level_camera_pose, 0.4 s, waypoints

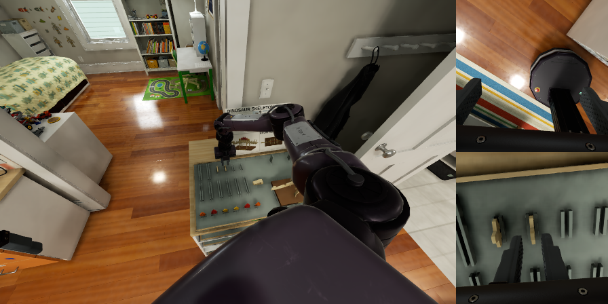R -14 694 535, 0 100 0, 98 0 17, 20. L -446 367 23, 0 100 0, 77 0 64, 110. Base. Head -40 48. Camera 1587, 0 75 67, 100 0 0
R496674384500600500598500517020 L389592256500600500577500564110 B500500500 E500500

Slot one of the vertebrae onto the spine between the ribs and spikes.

R497679384500600501598500518020
